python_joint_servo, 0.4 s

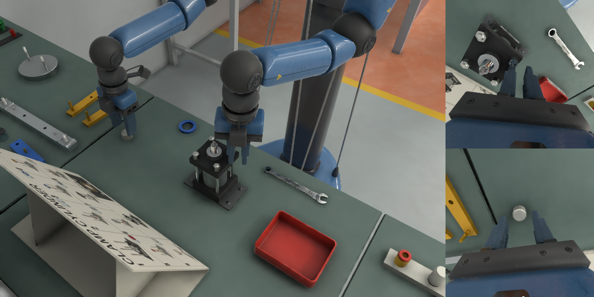R joints 5 19 71 0 -87 -6, 555 -261 894, 3 0 -100, 0 100 0, 46. L joints -16 18 88 0 -105 47, 526 90 980, 0 0 -100, -51 86 0, 18. Torso joints 827. Base. Camera 977 389 1599, -54 -41 -74, -59 80 -1
right.servo_j([0.096, 0.326, 1.235, 0.001, -1.525, -0.098])
right.gripper.move(0.046)
left.servo_j([-0.274, 0.308, 1.530, 0.002, -1.832, 0.813])
left.gripper.move(0.018)
torso.move(0.827)
base.move(0.000, 0.000, 0.000)

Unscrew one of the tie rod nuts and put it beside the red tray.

right.servo_j([0.098, 0.326, 1.234, 0.002, -1.524, -0.100])
left.servo_j([-0.307, 0.246, 1.617, -0.002, -1.859, 0.844])
